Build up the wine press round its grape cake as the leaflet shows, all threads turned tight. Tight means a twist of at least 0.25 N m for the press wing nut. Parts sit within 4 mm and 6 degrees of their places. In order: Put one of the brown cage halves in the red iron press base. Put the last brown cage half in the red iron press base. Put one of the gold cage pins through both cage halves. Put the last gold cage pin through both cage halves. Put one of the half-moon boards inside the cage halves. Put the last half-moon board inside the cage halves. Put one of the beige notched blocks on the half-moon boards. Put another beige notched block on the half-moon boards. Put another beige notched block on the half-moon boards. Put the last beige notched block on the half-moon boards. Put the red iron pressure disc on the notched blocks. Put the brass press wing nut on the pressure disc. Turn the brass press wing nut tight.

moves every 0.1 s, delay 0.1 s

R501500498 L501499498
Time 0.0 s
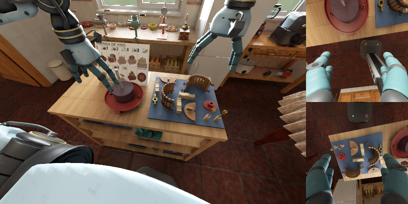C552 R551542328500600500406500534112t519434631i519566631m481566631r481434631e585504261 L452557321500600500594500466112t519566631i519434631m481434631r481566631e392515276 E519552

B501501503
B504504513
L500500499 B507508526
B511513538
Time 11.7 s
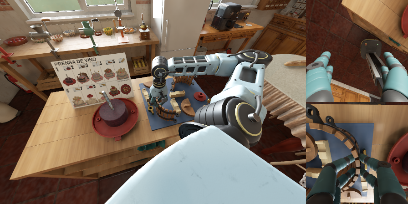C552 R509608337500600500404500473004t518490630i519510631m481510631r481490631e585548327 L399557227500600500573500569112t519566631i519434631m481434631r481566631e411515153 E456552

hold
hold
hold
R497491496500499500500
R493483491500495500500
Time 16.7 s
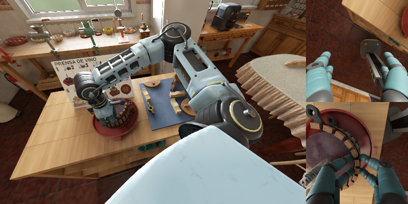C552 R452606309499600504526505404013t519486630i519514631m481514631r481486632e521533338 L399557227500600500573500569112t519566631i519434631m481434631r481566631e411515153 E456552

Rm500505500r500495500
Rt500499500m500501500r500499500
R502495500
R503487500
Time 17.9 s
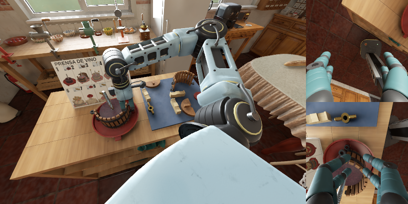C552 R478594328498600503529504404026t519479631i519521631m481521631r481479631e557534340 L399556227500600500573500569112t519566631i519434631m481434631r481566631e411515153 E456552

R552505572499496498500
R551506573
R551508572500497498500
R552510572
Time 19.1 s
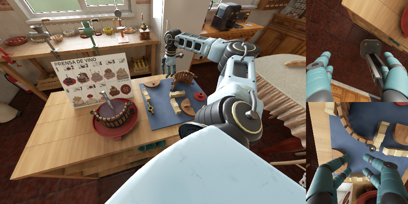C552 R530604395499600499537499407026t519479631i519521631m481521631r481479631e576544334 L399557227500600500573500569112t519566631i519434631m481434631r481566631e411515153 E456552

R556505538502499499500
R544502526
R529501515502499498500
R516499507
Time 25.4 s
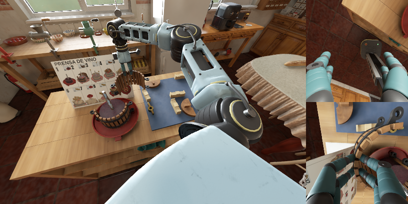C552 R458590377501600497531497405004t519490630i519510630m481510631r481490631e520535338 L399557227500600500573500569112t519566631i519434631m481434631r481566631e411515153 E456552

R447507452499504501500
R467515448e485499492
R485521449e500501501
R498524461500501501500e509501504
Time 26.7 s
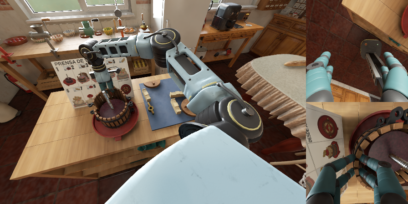C552 R440601353501600496527496404004t519490630i519510630m481510631r481490631e514537336 L399557227500600500573500569112t519566631i519434631m481434631r481566631e411515153 E456552

R503498500
hold
hold
R502499500
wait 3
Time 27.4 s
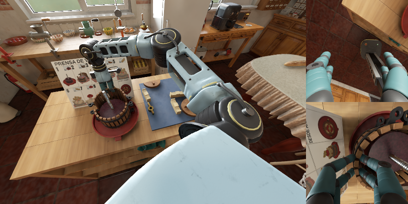C552 R441601354500600496527496404004t519490630i519510630m481510631r481490631e515537336 L399557227500600500573500569112t519566631i519434631m481434631r481566631e411515153 E456552

R502505499499501500500
R502510498498501500500
R502513498
R501512498498500500500
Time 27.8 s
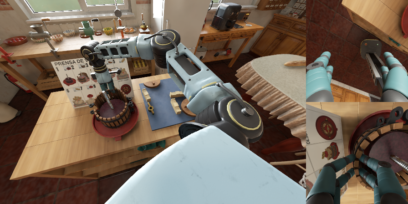C552 R441604353501600494526494404004t519490630i519510630m481510631r481490631e514538337 L399557227500600500573500569112t519566631i519434631m481434631r481566631e411515153 E456552

hold
R502503499
hold
hold
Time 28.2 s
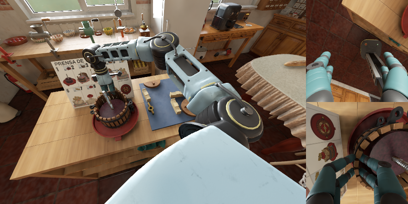C552 R441606353501600493526494404004t519490629i519510630m481510631r481490631e514539337 L399557227500600500573500569112t519566631i519434631m481434631r481566631e411515153 E456552

hold
R503501497
R504501494
R505501491
R505501489
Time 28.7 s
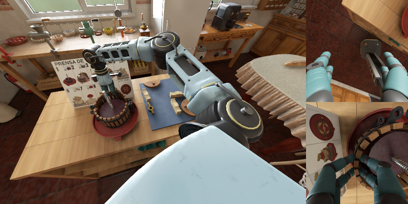C552 R441606352501600494526494404004t519490629i519510630m481510631r481490631e515539337 L399557227500600500573500569112t519566631i519434631m481434631r481566631e411515153 E456552

R505501488t499518491i501468479m501468478r501532479
R504501488
R504501489
R503501491
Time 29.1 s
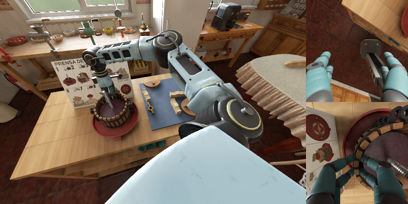C552 R442606348501600494526494404004t518490629i519510630m481510631r481490630e517538338 L399557227500600500573500569112t519566631i519434631m481434631r481566631e411515153 E456552

hold
hold
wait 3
R502501498
hold
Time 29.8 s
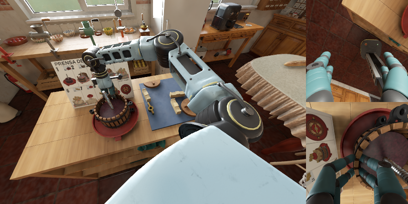C552 R443606347501600494526494404004t518490629i519510630m481510631r481490630e517538338 L399557227500600500573500569112t519566631i519434631m481434631r481566631e411515153 E456552

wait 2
Rt500513494i501475486m501474485r501525486
Rt500505498i500491496m500491496r500509496
Rt500499500i500501500m500501500r500499500
Rt500497500i500503500m500503500r500497500
Rt500495500i500505500m500505500r500496500
Rt500492501i500509500m500509500r500492500
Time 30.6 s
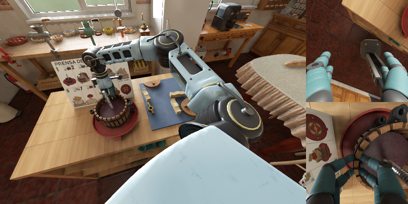C552 R443606347501600493526493404009t519487630i519512631m481513631r481487631e517538338 L399557227500600500573500569112t519566631i519434631m481434631r481566631e411515153 E456552

Ri500507500m500507500
Rt500497501m500504500
R502495500r500498500
R502487500
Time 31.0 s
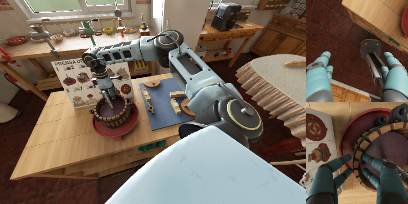C552 R443606347501600493526493404023t519480631i519520631m481520631r481480631e517538338 L399557227500600500573500569112t519566631i519434631m481434631r481566631e411515153 E456552

R510479502
R525473506t500499500
R545473510t500494500i500505500m500505500r500495500
R564476514500500501500
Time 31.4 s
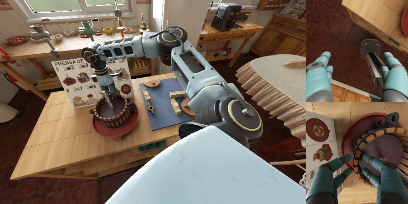C552 R446601347501600493526494404023t519480631i519520631m481520631r481480631e521535339 L399557227500600500573500569112t519566631i519434631m481434631r481566631e411515153 E456552

R577482515500499501500
R584488513500499501500t500499500m500502500
R586494509500498501500
R587499504501498502500
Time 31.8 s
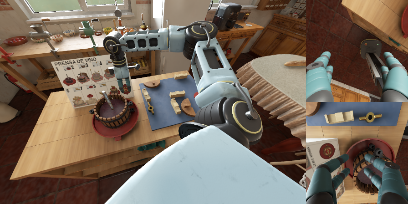C552 R472594352498600494527495404034t519475631i519525631m481525631r481475631e552534341 L399557227500600500573500569112t519566631i519434631m481434631r481566631e411515153 E456552

R586504499
R586508496500498501500
R586511495500498501500
R586513494
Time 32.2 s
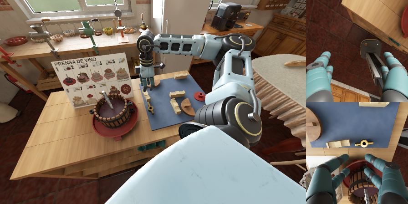C552 R501595353495600496529497404034t519475631i519525631m481525631r481475631e580544331 L399557227500600500573500569112t519566631i519434631m481434631r481566631e411515153 E456552

R586513494500499500500e560541443
R585513493500499500500e551541437
R585513493e541539434
R585512492499499500500e534526432
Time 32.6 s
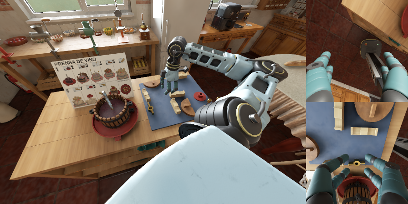C552 R530599351492600496530499405034t519475631i519525631m481525631r481475631e599558310 L398556228500600500573500569112t519566631i519434631m481434631r481566631e410515153 E456552

R585511491e528509433
R586508491500499499500e523493435
R587506492501499499500e518487437
R588504492501499500500e512483444
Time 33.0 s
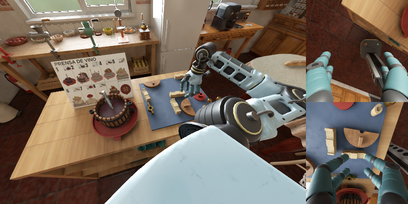C552 R558603349491599496531499405034t519475631i519525631m481525631r481475631e608559287 L398557228500600500573500569112t519566631i519434631m481434631r481566631e410515153 E456552

R584503492501499500500e507482454
R579502492501499500500
R566502493
R550502494500499499500
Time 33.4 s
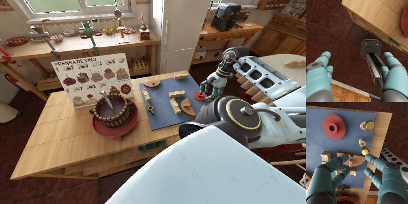C552 R582604347489599497532500405034t519475631i519525631m481525631r481475631e609556275 L398557228500600500573500569112t519566631i519434631m481434631r481566631e410515154 E456552

R532501496500499499500
hold
hold
hold
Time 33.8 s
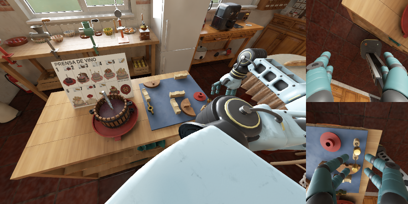C552 R596605345490599497534500406034t519475631i519525631m481525631r481475631e609554271 L398557228500600500573500569112t519566631i519434631m481434631r481566631e410515153 E456552

hold
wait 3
R499500499
hold
hold
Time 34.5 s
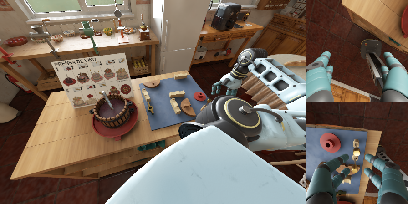C552 R596605345490599497534500406034t519475631i519525631m481525631r481475631e609554271 L398557228500600500573500569112t519566631i519434631m481434631r481566631e410515153 E456552

hold
R499506500
R499513500t500506500i500495500m500494500r500506500
R499518501t500512500i500489500m500488500r500512500e499508501
R500519500t500512500i500489500m500488500r500512500e499509500
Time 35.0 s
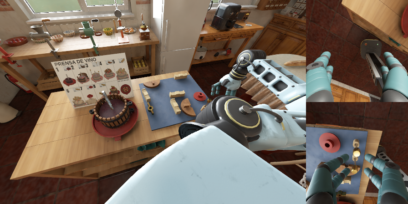C552 R596607345490599497533500406028t519478631i519523631m481522631r481478631e609555271 L398557228500600500573500569112t519566631i519434631m481434631r481566631e410515154 E456552

R499514500t500501500i500497500m500498500r500502500e499507500
R500508500t500506497i500491496m500491496r500509496e500501500
Rt500515493i500478490m500480490r500520490
R500501499t500522489i500468482m500470482r500530482
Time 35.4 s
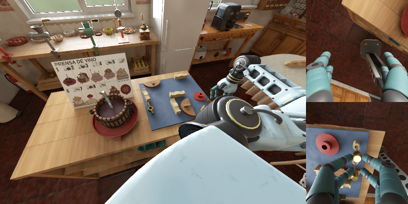C552 R596612345490599497533500406015t519485630i519516630m481511629r481488629e609556271 L398557228500600500573500569112t519566631i519434631m481434631r481566631e410515154 E456552

R500499499m500477485r500524485
R500496499t500521490i500468482m500479487
R500489500r500521487
R499482500
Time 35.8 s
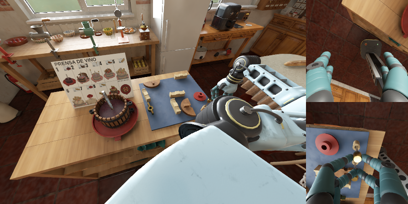C552 R596611345490599497533500406013t519486630i519516630m481505627r481495627e609556271 L398557228500600500573500569112t519566631i519434631m481434631r481566631e410515153 E456552

R499474499
R499471499e500497502
R500473499e500498503
R500478500e500499504
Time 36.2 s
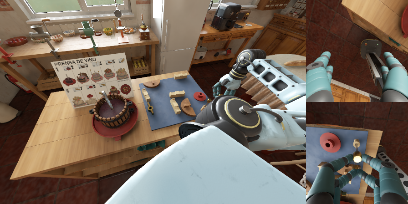C552 R596604345490599497533500406013t519486630i519516630m481505627r481495627e609554271 L398557228500600500573500569112t519566631i519434631m481434631r481566631e410515153 E456552

R500487500e501496502
Re500499502
R500498499
hold
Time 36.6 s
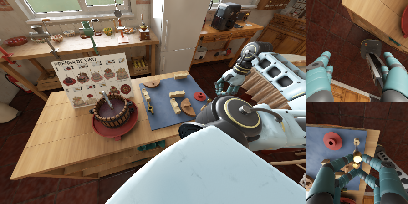C552 R596599345490599497533500406013t519486630i519516630m481505627r481495627e609554272 L398557228500600500573500569112t519566631i519434631m481434631r481566631e410515153 E456552

hold
hold
R493496503
R484493507
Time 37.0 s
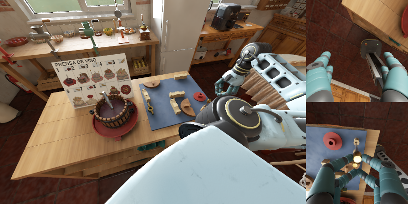C552 R595599345490599497533500406013t519486630i519516630m481505627r481495627e609555272 L398557228500600500573500569112t519566631i519434631m481434631r481566631e410515153 E456552

R468490512
R452489515500501500500
R436488515e498497535
R426487513500502501500e495498542
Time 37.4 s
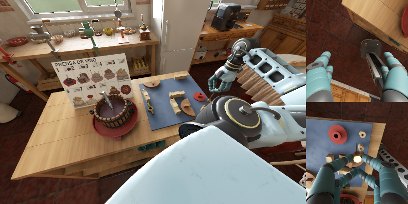C552 R581596350490599497533500406013t519486630i519516630m481505627r481495627e609553280 L398557228500600500573500569112t519566631i519434631m481434631r481566631e410515153 E456552

R420486508500502501500e493498544
R418485503500502501500e489495548
R418484498500503501500i500467481e485494550
R418484494500503501500e481493552
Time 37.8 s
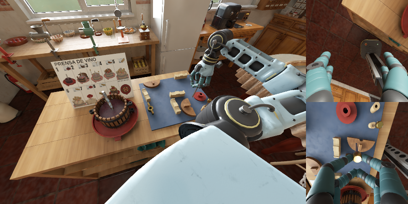C552 R554590352491599497530500405013t519486630i519516630m481505627r481495627e606551296 L398556228500600500573500569112t519566631i519434631m481434631r481566631e410515153 E456552

R418483491500503501500e474494555
R418483489500503501500
R418482487500504501500
R419482487500504501500
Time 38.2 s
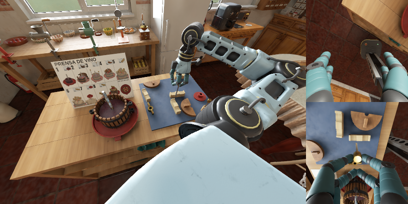C552 R526585350491600497527500404013t519486630i519516630m481505627r481495627e596548316 L398557228500600500573500569112t519566631i519434631m481434631r481566631e410515153 E456552

R419482486500505501500
R419482486500505501500
R419481485499506501500
R419481485499506501500
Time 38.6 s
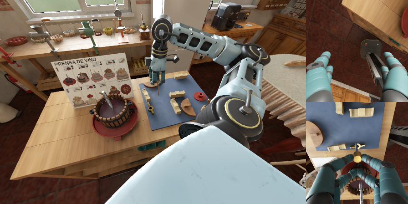C552 R499579346491600497521499402013t519486630i519516630m481505627r481495627e576544334 L399557228500600500573500569112t519566631i519434631m481434631r481566631e411515153 E456552

R419480486500507501500e426483528
R419480487500508501500e423484520
R420479487500510501500e422481511
R420479487500511501500
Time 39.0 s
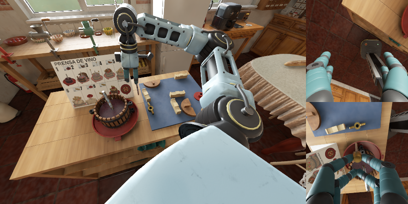C552 R475573342491600497514498401013t519486630i519516630m481505627r481495627e557540341 L399556227500600500573500569112t519566631i519434631m481434631r481566631e411515153 E456552

R420480486500513501500
R420481484500513502500
R421482479500514502500
R424485473500513502500
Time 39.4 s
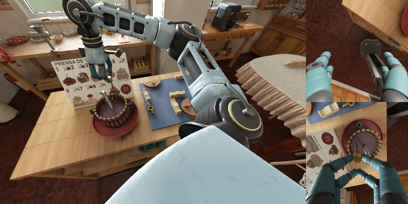C552 R447567338491600497499497400013t519486630i519516630m481505627r481495627e529534341 L399557227500600500573500569112t519566631i519434631m481434631r481566631e411515153 E456552

R432488467501512502500
R442491465501510501500
R458495469501507501500
R472497477500505502500
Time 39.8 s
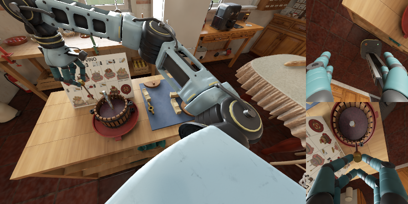C552 R423563326491600498485497401013t519486630i519516630m481505627r481495627e502529327 L399557227500600500573500569112t519566631i519434631m481434631r481566631e412515153 E456552

R486498487
R495498495
hold
hold
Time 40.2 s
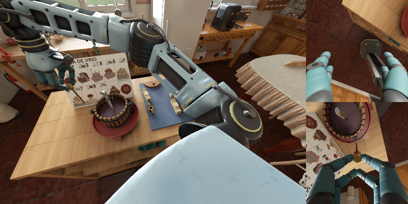C552 R418563323490599498483496402013t519486630i519516630m481505627r481495627e498528324 L399557227500600500573500569112t519566631i519434631m481434631r481566631e411515153 E456552

hold
hold
hold
R503499500
R504499501
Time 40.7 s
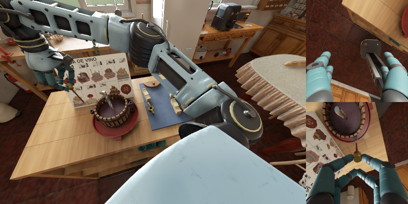C552 R418563323489599498483496402013t519486630i519516630m481505627r481495627e498528324 L399557227500600500573500569112t519566631i519434631m481434631r481566631e411515153 E456552

hold
Rt500520491i500467480
hold
hold
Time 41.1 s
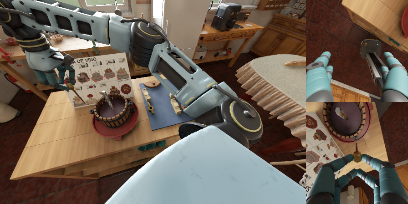C552 R419562323489599498483496402013t519486630i519516630m481505627r481495627e499528324 L399557227500600500573500569112t519566631i519434631m481434631r481566631e411515153 E456552

R502508499
R502517499500500499500
R502528500
R502533500
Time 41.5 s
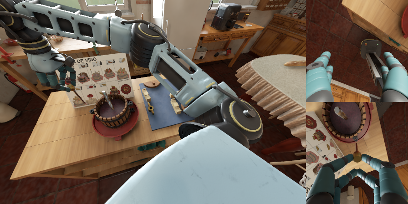C552 R419566323490599498483497402013t519486630i519516630m481505627r481495627e499531326 L399557227500600500573500569112t519566631i519434631m481434631r481566631e411515153 E456552

R502532500
R503527500
R503519500
R502514499
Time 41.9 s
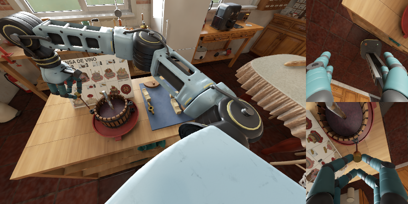C552 R419577323490600498483497402013t519486630i519516630m481505627r481495627e500535328 L399557227500600500573500569112t519566631i519434631m481434631r481566631e411515153 E456552

R502510499
R502508500
hold
hold
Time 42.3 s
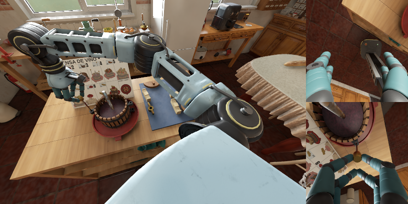C552 R419580323490600498483497402013t519486630i519516630m481505627r481495627e500537328 L399557227500600500573500569112t519566631i519434631m481434631r481566631e411515153 E456552

hold
hold
R502508500
R502517500
R502526500
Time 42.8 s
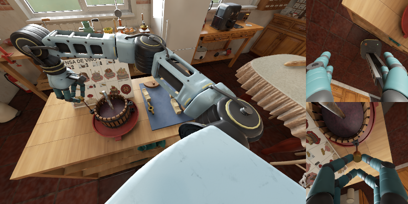C552 R419582323490600498483496402013t519486630i519516630m481505627r481495627e500538329 L399557227500600500573500569112t519566631i519434631m481434631r481566631e411515153 E456552

R502530500
R502530499
R502526499
R502521499
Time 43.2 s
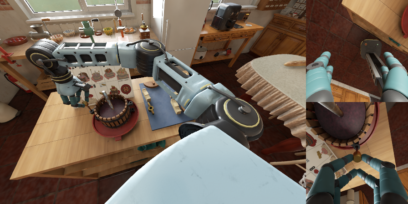C552 R419592323490600498483496402013t519486630i519516630m481505627r481495627e501542329 L399557227500600500573500569112t519566631i519434631m481434631r481566631e411515153 E456552

R501517500
R502515500
R502514500
R502513500
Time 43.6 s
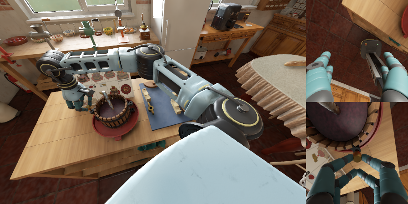C552 R419599323490600498483496402013t519486630i519516630m481505627r481495627e501545330 L399557227500600500573500569112t519566631i519434631m481434631r481566631e411515153 E456552

R502512500
R502508500
hold
hold
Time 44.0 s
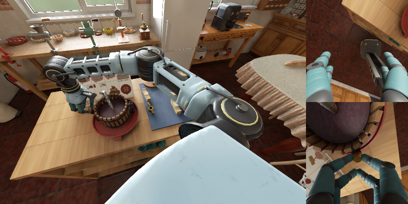C552 R419602323490600498483496402013t519486630i519516630m481505627r481495627e501547330 L399557227500600500573500569112t519566631i519434631m481434631r481566631e411515153 E456552

R501500500t500515494i500474486m500484491r500516491
Rt500505498i500490496m500494497r500506497
Rt500499500i500501500m500501500r500499500
Rt500497500i500503500m500503500r500497500
Rt500495500i500505500m500505500r500495500
Rt500492500i500508500m500512502r500488502
